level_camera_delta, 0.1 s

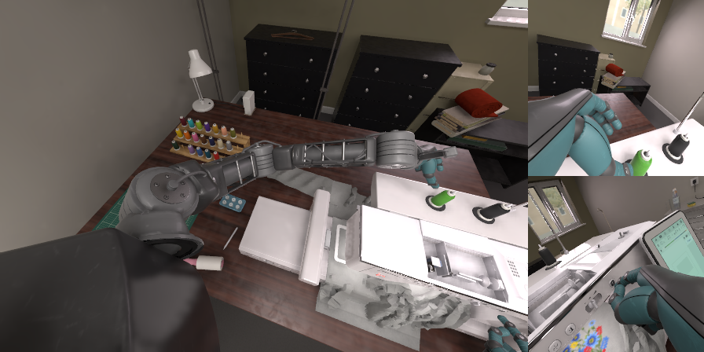R 517 561 -51, -2 56 83, 100 -1 3, 0, tips 32 78 94, 29 110 122, 6 40 64, -9 37 58. L 484 408 285, 66 65 -38, -51 1 -86, 50, tips 15 -14 124, 24 -79 125, 6 -79 125, -10 -41 66. Base. Camera 846, 0 82 57, 100 0 0

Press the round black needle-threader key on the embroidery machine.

R500500501t500500500i500500500m500500500r500500500 L496496502500500500501t500500500i500500500m500500500r500500500 B500500500
